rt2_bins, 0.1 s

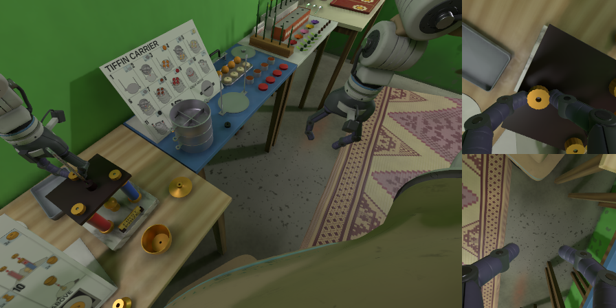R 270 -403 221, 6 7 -100, 79 61 9, 45, tips 0 -31 146, 0 31 147. L 499 177 179, 0 1 -100, -52 -86 -1, 20, tips 0 18 146, 0 -18 146. Base. Camera 85 -37 623, 52 -28 -81, -48 -88 0

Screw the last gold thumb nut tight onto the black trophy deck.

0 128 128 128 128 128 128 164 128 128 128 128 128 128 128 128 128 128 128 128 243 128 137 132 128 115 133 128 128 128
